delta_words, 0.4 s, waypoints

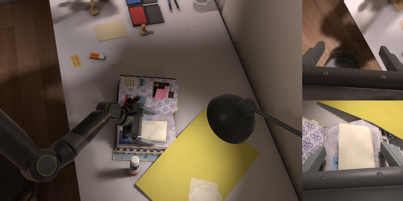R 92 1274 588, 75 66 3, -4 8 -100, 110. L -379 1083 1138, 3 99 13, 92 2 -38, 110. Camera 2083, 6 87 48, 100 -7 0

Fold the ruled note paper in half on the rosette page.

R up 3 near 1 tipnear 1 L right 0
